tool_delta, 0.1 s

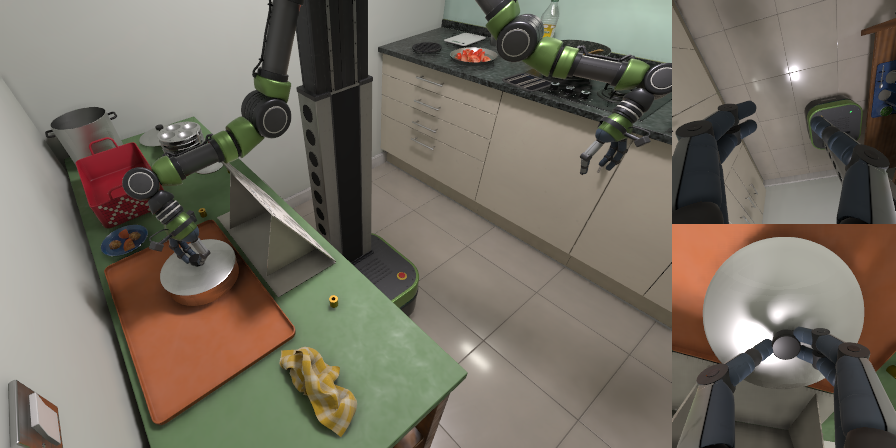R -420 679 636, -3 100 2, -90 -3 44, 21, tips 0 -19 144, 12 19 146, -12 20 146. L 697 600 849, 0 100 0, -95 0 -31, 60, tips 0 39 145, 12 -38 147, -12 -38 147. Base. Camera 1627, -4 67 74, 100 6 0

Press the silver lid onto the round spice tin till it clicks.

R499499509500500500485t500525489i500477491m500477491 L500499500500500500501t500500500i500500500m500500500 B500500500
